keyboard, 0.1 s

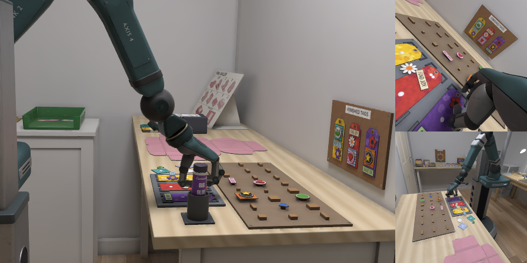R 18 319 1033, -1 100 4, 96 0 29, 20, tips 17 23 106, 17 71 107, 6 43 74. Base. Camera 343, 1 17 99, 100 -4 0

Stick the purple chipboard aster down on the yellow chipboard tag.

> a11 r2 w10 k1 q2 x1 thumb 0 -1 2 middle 0 0 2
